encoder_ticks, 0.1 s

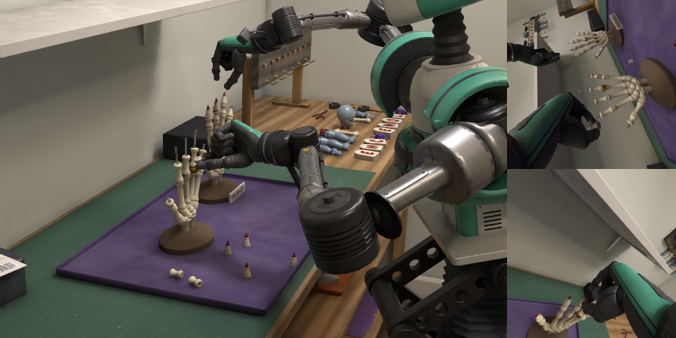R joints 20 104 7 136 51 -92 90, 458 -399 303, 27 -28 -92, 64 -66 39, 11, tips 15 29 124, 15 65 125, 6 44 74, -10 40 66, -21 39 60. L joints 78 31 -86 126 -6 -58 7, 500 -91 204, 95 -1 -32, -4 99 -15, 1, tips 15 -35 124, 16 -57 126, 6 -46 62, -10 -43 55, -22 -42 51. Torso joints 195. Base. Camera 489 1299 644, -6 -95 -31, -100 5 3
2271,3228,2129,3599,2629,998,3073,11,15,29,124,15,65,125,6,44,74,-10,40,66,-21,39,60,2933,2397,1069,3481,1978,1390,2123,1,15,-35,124,16,-57,126,6,-46,62,-10,-43,55,-22,-42,51,195,0,0,2048

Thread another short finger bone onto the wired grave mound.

2272,3228,2129,3599,2629,998,3072,11,15,28,124,15,65,125,6,44,74,-10,40,65,-21,39,60,2933,2413,1083,3442,1882,1516,2141,0,16,-46,121,17,-49,123,6,-45,62,-11,-44,55,-22,-42,51,195,0,0,2048
